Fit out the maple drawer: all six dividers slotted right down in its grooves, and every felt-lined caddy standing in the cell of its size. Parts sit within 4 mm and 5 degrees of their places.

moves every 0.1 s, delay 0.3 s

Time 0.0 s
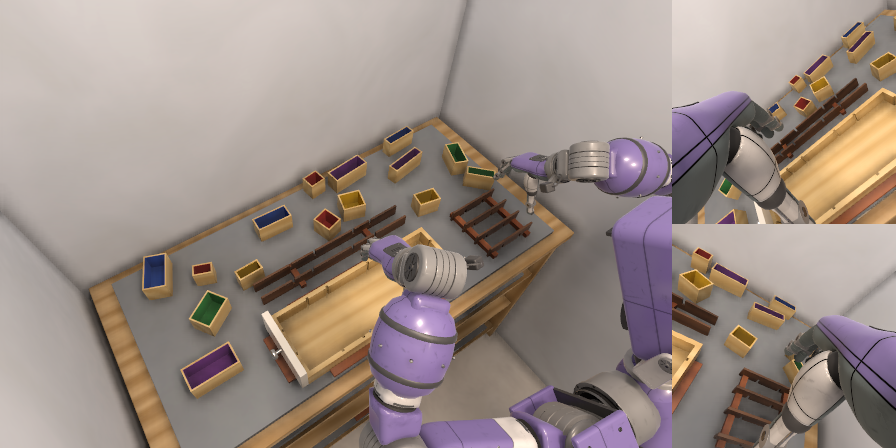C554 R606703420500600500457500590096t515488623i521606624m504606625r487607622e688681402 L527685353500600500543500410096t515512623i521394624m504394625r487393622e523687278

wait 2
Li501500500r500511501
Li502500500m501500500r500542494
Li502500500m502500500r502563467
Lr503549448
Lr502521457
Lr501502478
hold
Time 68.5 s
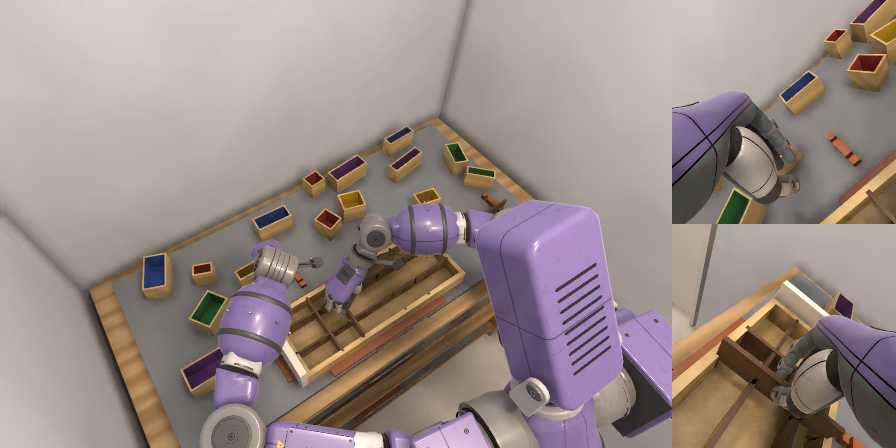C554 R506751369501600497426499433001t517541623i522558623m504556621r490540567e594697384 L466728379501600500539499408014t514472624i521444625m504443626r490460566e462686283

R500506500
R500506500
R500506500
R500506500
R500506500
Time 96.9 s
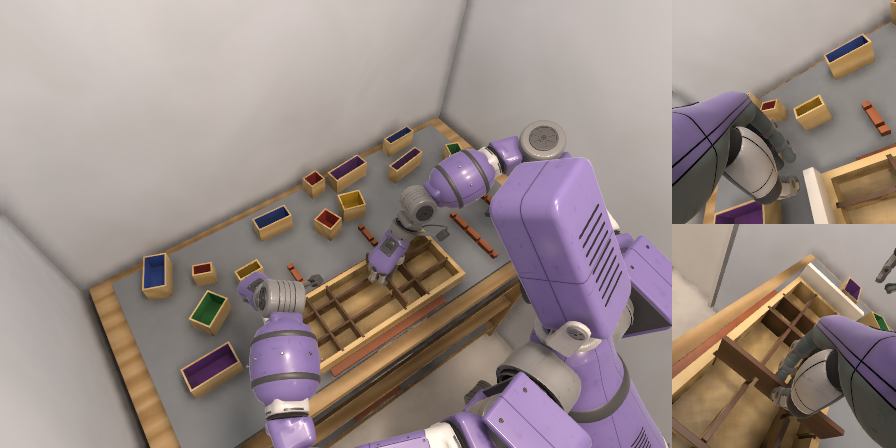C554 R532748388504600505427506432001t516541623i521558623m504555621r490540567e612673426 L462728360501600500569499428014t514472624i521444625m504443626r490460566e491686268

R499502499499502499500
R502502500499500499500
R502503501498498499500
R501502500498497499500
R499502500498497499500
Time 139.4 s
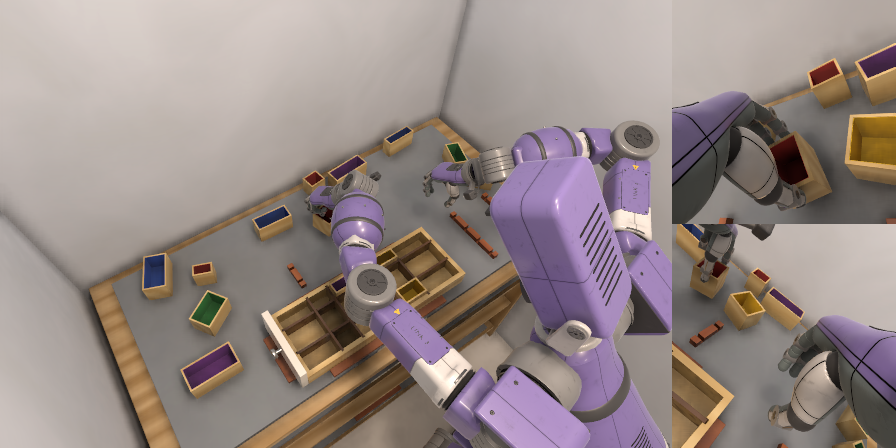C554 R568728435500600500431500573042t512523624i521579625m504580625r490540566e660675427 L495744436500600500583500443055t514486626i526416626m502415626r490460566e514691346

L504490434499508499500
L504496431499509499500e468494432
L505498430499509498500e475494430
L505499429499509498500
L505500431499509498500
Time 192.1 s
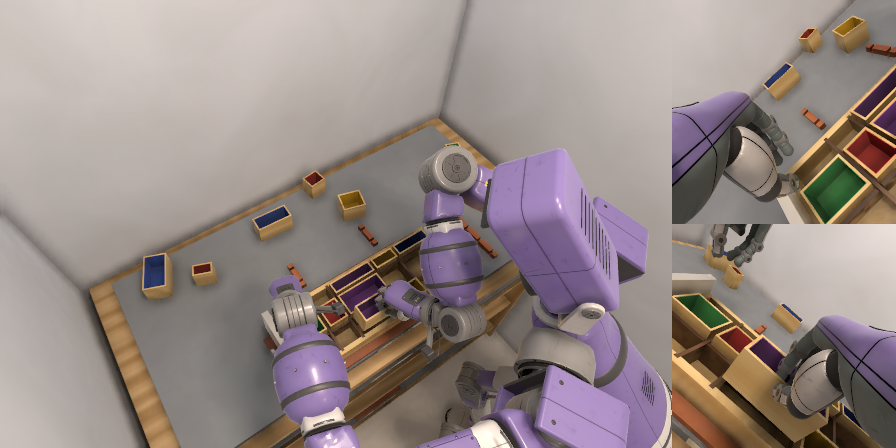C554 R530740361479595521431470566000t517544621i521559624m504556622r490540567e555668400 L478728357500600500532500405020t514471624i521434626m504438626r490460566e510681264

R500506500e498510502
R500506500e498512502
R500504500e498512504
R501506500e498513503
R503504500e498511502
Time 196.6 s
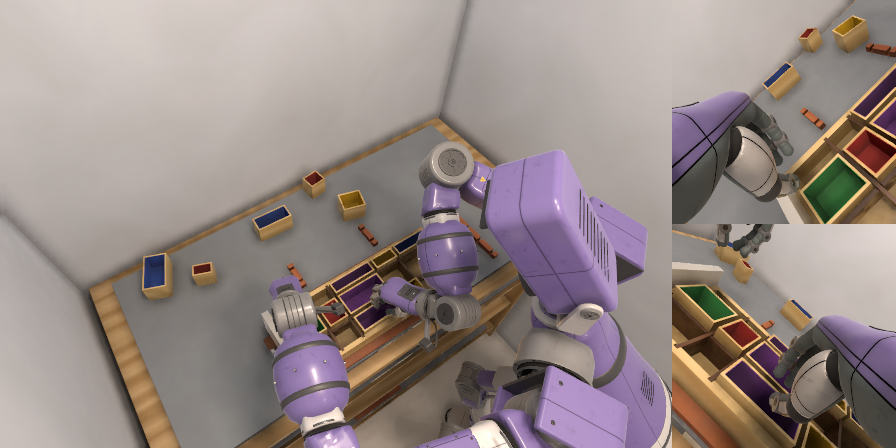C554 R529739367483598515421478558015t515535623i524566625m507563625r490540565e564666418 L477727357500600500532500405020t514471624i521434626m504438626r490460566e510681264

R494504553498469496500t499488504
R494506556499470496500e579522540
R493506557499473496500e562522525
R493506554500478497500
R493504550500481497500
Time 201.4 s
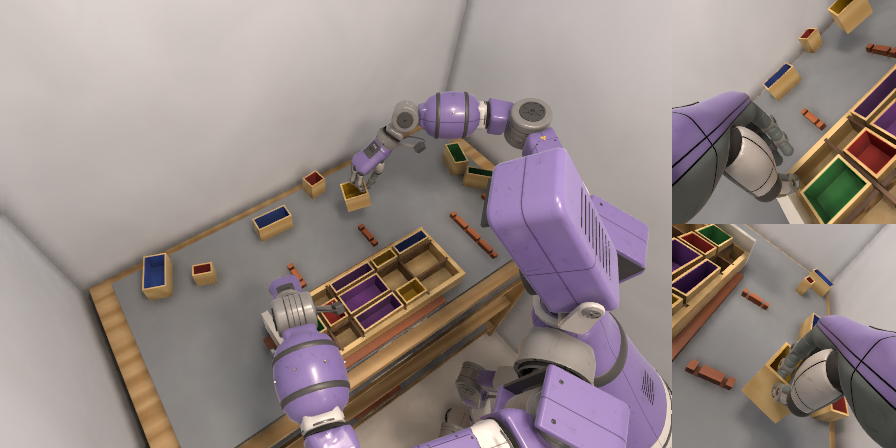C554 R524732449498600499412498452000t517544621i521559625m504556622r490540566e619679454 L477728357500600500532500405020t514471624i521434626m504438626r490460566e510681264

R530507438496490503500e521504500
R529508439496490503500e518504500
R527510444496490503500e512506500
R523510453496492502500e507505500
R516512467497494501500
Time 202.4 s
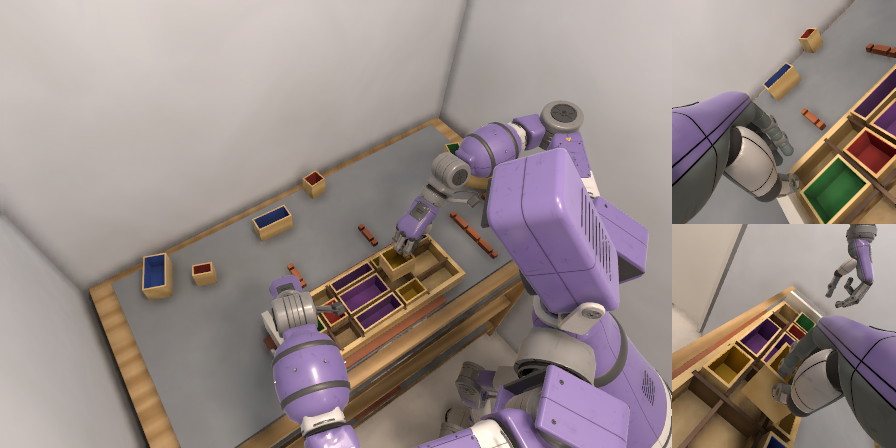C554 R547737399490599489430485430000t517544621i521559625m504556622r490540566e633684454 L478728357500600500532500405020t514471624i521434626m504438626r490460566e510681264

hold
R500502501497498503500
R500504502495497505500
R501506503493496506500
R501505503494496506500
R500505502496497504500
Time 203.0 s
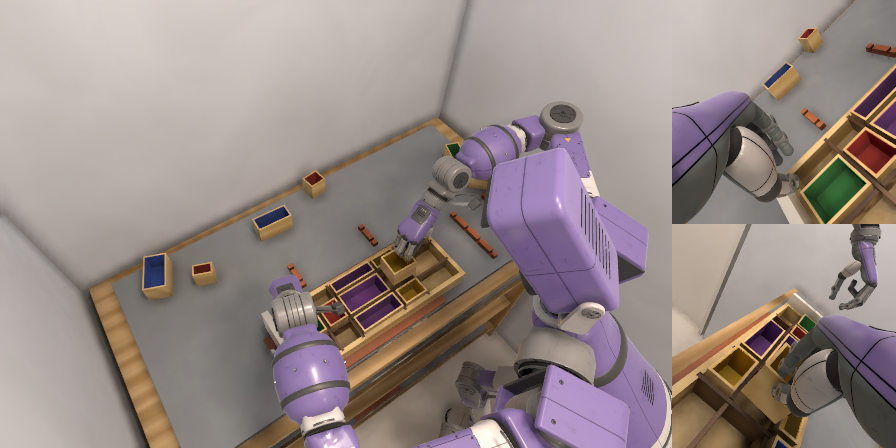C554 R547738399488598486431482430000t517544621i521559625m504556622r490540566e635685454 L477728357500600500532500405020t514471624i521434626m504438626r490460566e510681264

R500506501
R500506499
R500506500
R500506500
R500506500
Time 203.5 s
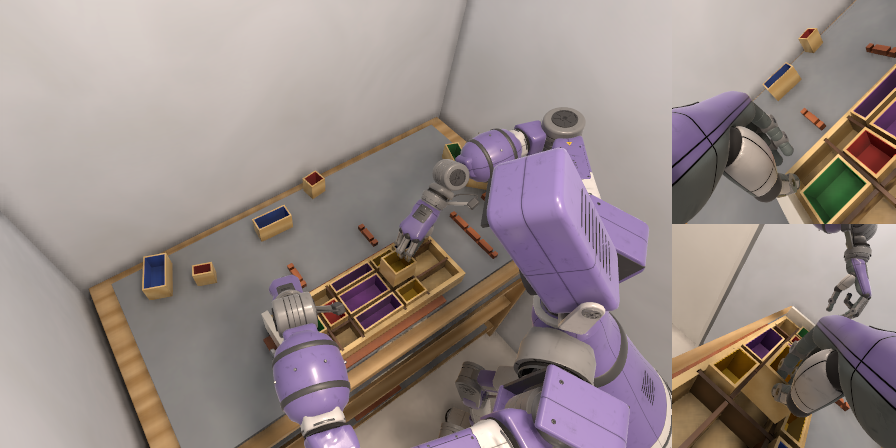C554 R547741400482596479436472428000t517544621i521559625m504556622r490540566e637688454 L478728357500600500532500405020t514471624i521434626m504438626r490460566e510681264

R500506500
R500506500
R501505501
R501504503
R500503503
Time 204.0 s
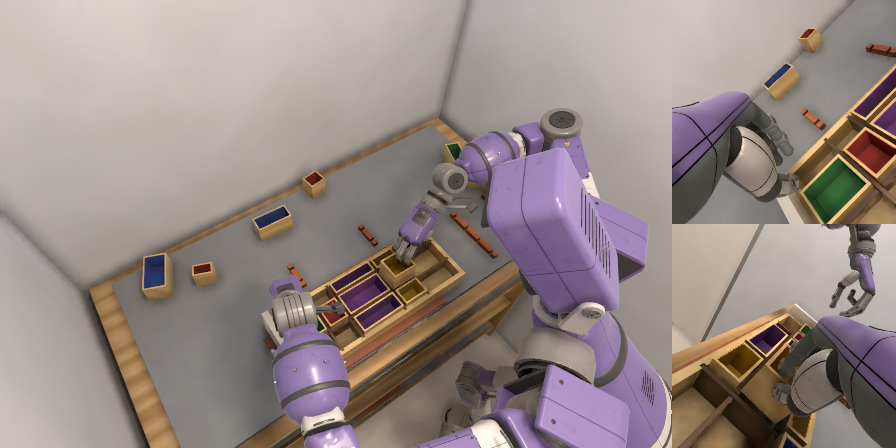C554 R547744400482596479436472428000t517544621i521559625m504556622r490540566e636689454 L478728357500600500532500405020t514471624i521434626m504438626r490460566e510681264

R500504500502500500500
R500505498503500500500
R500505497503500500500
R499505497503500500500
R500505498
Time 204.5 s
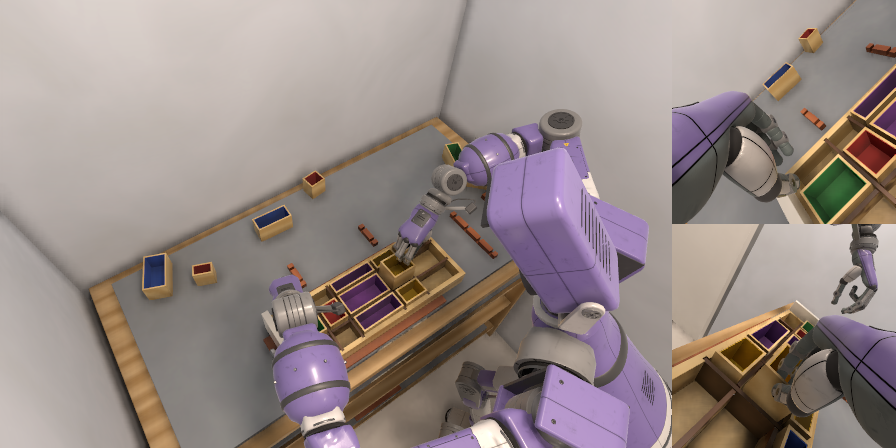C554 R547747400482596480436474428000t517544621i521560625m504556622r490540566e636689454 L478728357500600500532500405020t514471624i521434626m504438626r490460566e510681264

R500506499501500500500
R500506499501500500500
R500506499
R500506499
R500506500
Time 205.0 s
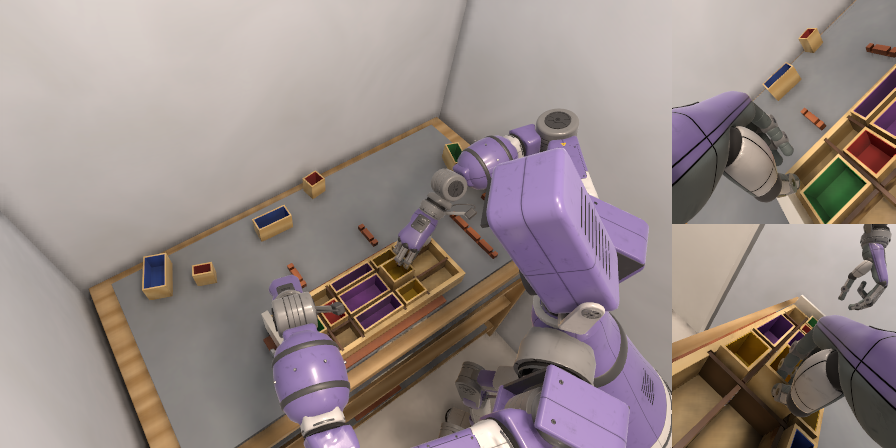C554 R547749400482597484436476427000t517544621i521560625m504556622r490540566e634690454 L478728357500600500532500405020t514471624i521434626m504438626r490460566e510681264

R500506500
R500506500
R500506500501500500500
R500506500e495497500
R500505500
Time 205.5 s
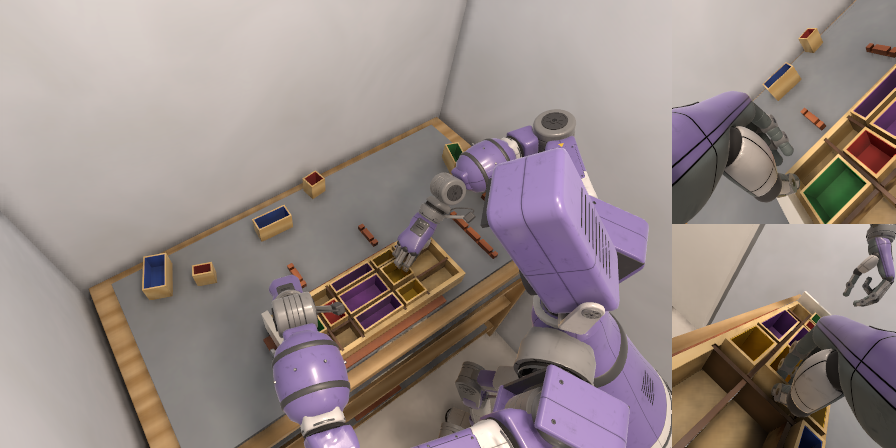C554 R547753399482597484436477427000t517544621i521560625m504556622r490540566e633690454 L478728357500600500532500405020t514471624i521434626m504438626r490460566e510681264

hold
hold
Rt500507496i500499499m500500499
Rt499495499i499503500m500504500
Rt500496499i499503500m501504500
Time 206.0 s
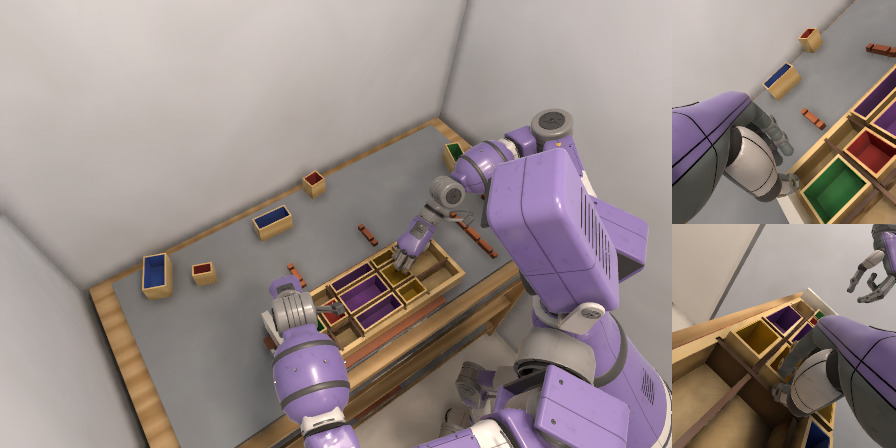C554 R547755400483597485436477426000t517545621i521560625m504556622r490540566e632690455 L478728357500600500532500405020t514471624i521434626m504438626r490460566e510681264

Rt500495499i499503500m501504500
Rt499492501i500503500m500504500
Rt498493503i501504501m499503502
Rt498497502m500500501
Rt498498502m500499501
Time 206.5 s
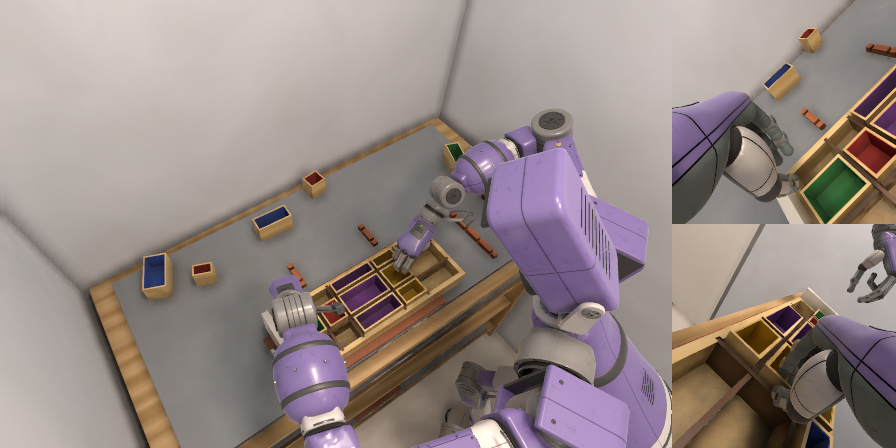C554 R547755400483597485436477426007t517540620i520564625m505561622r490540566e632690455 L478728357500600500532500405020t514471624i521434626m504438626r490460566e510681264

Rt498496502m500499501
hold
Rm500500501
hold
R500499500t501500500i502497500m502501500
R500493500t502503500i502498500m502500500
R499485501500501499500t502507498i501497499m502498499r500500498
R494477506500504499500t501501500m501500500r500500499
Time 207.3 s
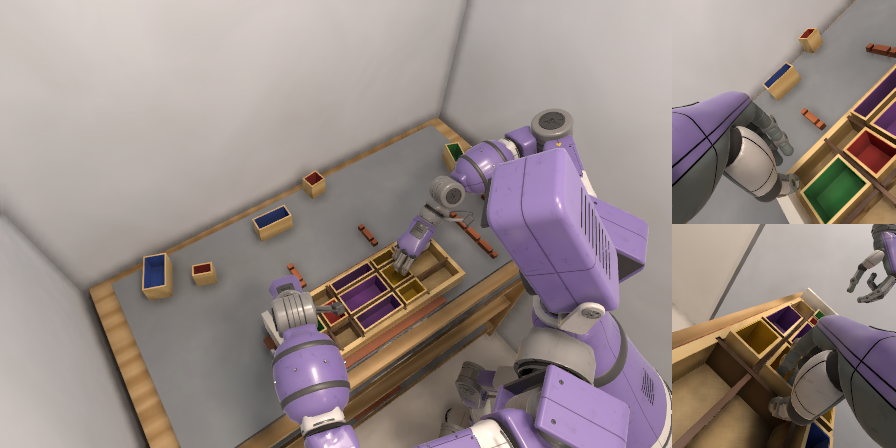C554 R547755400483597485436477426019t514530624i522567626m504562625r490540566e632690455 L478728357500600500532500405020t514471624i521434626m504438626r490460566e510681264

R488474513501509499500t500497500i500498500r500500501
R478478525502516498500r500500501
R469485536502523497500t500498501
R464492541502526496500e485487500
R462494543502528496500e481485500
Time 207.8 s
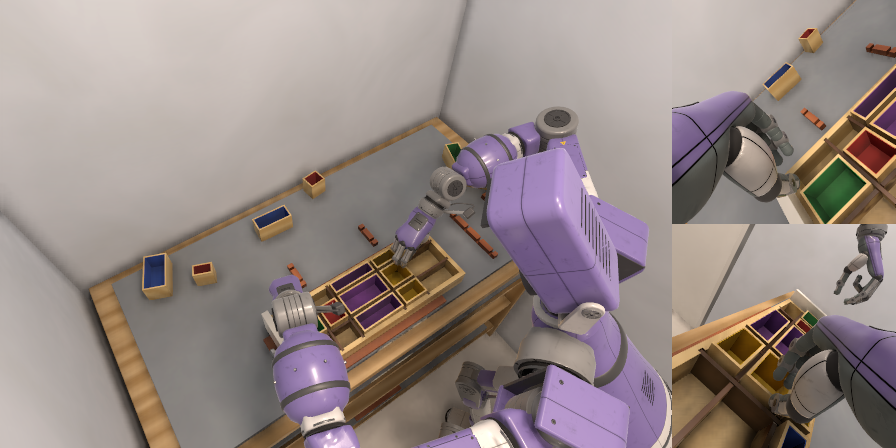C554 R543745403483598488430479432016t515532624i523563625m507562625r490540566e633687454 L478728357500600500532500405020t514471624i521434626m504438626r490460566e510681264

R462495544502528496500e476486499
R463497543501527497500e474489498
R463496544501527497500e472489497
R463497544501528496500e467489495
R462496544501528496500e463490493
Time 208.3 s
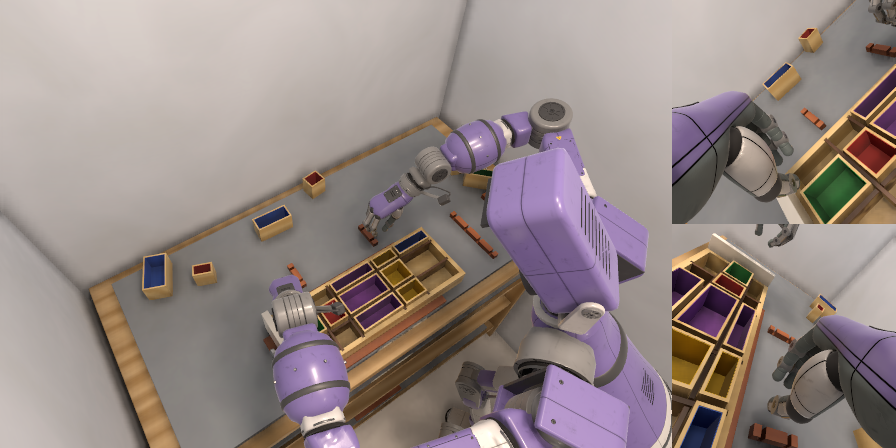C554 R525741425486599497405486471017t515531625i523563625m507562625r490540566e623680454 L478728357500600500532500405020t514471624i521434626m504438626r490460566e510681264

R461497544500528496500e460493491
R462497544500528496500e457494488
R462498544500528496500e456497485
R462499544500528497500e451500481
R463502543499527497500e448506477
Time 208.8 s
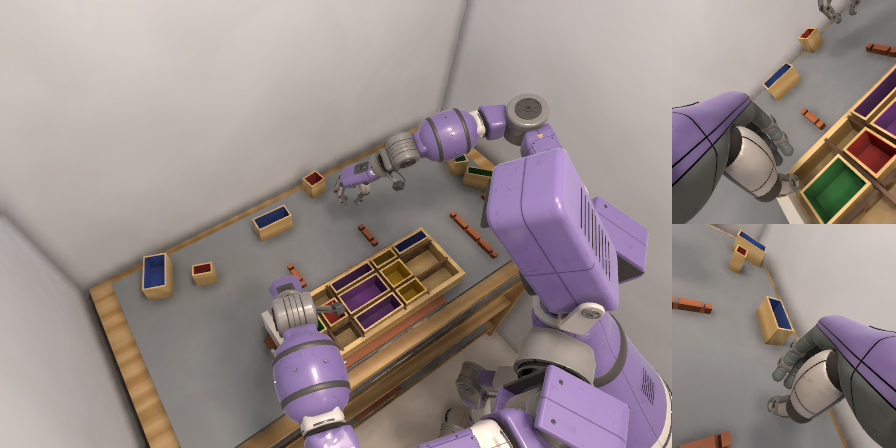C554 R507739448494600501402493519017t515531625i523563625m507562625r490540566e604676450 L478728357500600500532500405020t514471624i521434626m504438626r490460566e510681264

R468510537499523498500
R474519530499518498500
R485522518500511499500
R493520508501506500500
R498512503501502500500
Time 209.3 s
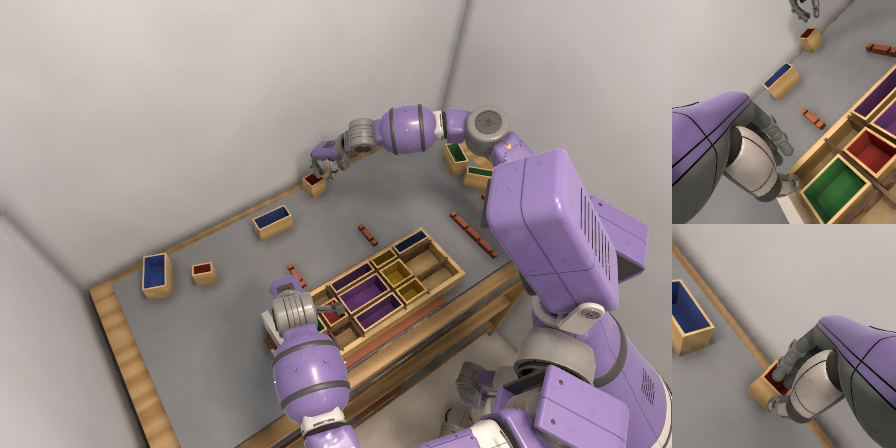C554 R490741469500600500420500560017t515531625i523563625m507562625r490540566e581681440 L477728357500600500532500405020t514471624i521434626m504438626r490460566e510682264

hold
hold
hold
R500504500
R501508500
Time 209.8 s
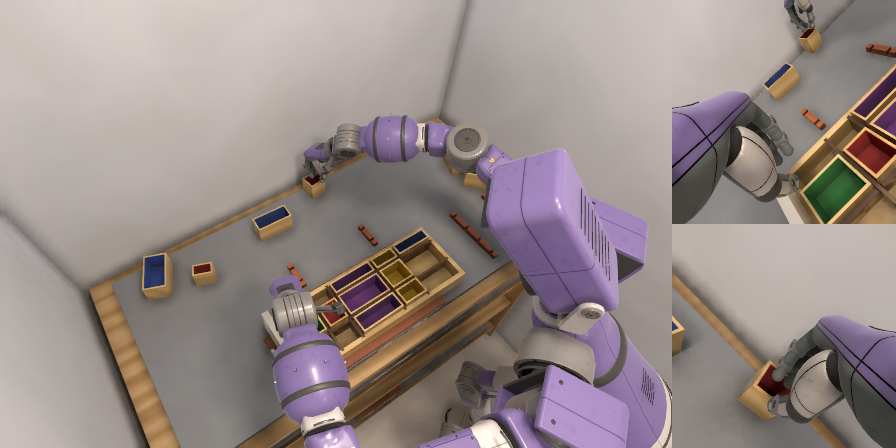C554 R487747472501600500425501566017t515531625i523563625m507562625r490540566e577685437 L478728357500600500532500405020t514471624i521434626m504438626r490460566e510682264

R501514500
R500517501500500501500
R500517500
R500513500
R500508500
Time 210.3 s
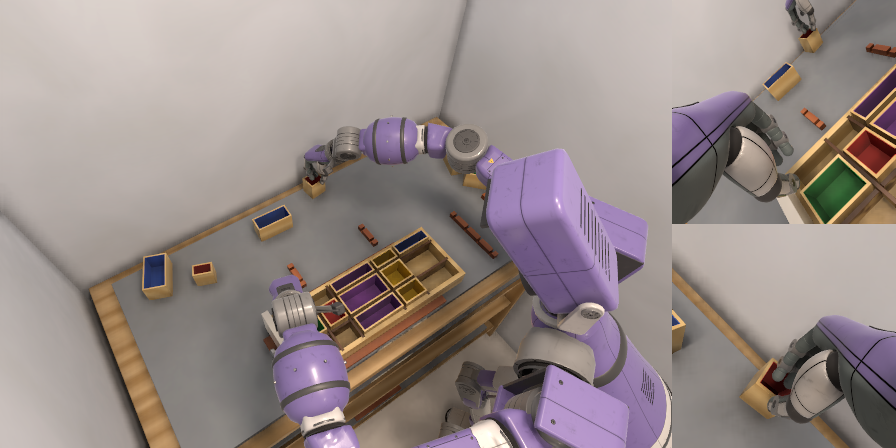C554 R487751472501600500425500566017t515531625i523563625m507562625r490540566e576687437 L478728357500600500532500405020t514471624i521434626m504438626r490460566e510682264

R500503500
hold
hold
Rt500507500i498497500m498496500
Rt502517495i498493498m498493497
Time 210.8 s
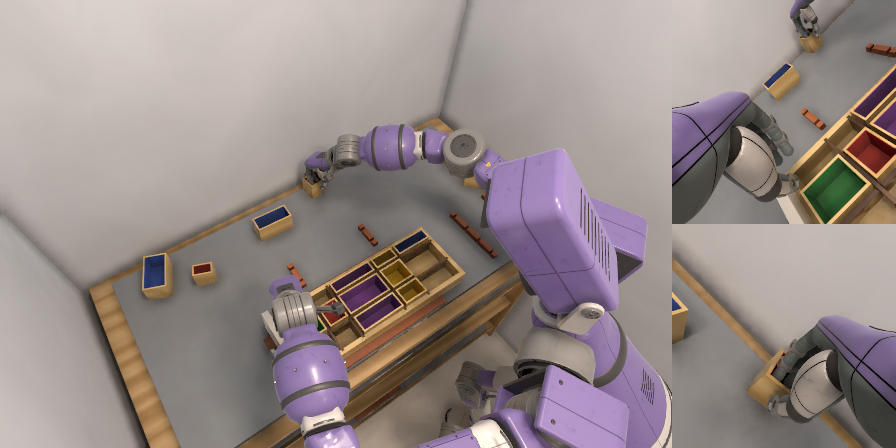C554 R487756472500600500425500566017t515531625i523563625m507562625r490540566e576689437 L478728357500600500532500405020t514471624i521434626m504438626r490460566e510682264

Rt503517495i499493498m499493497
Rt503516493i500493497m500493496
Rt503516492i500493497m500493496
Rt502517492
Rt501517492
hold
